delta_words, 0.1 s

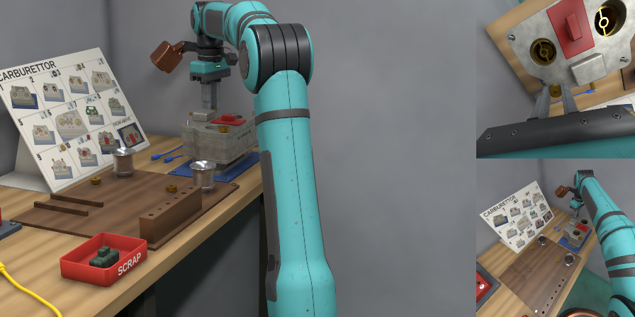R -71 413 1775, 0 100 0, -59 0 -81, 22. Camera 539, 0 30 95, 100 0 0

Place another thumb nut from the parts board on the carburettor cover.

R down 2 cw 28 close 22
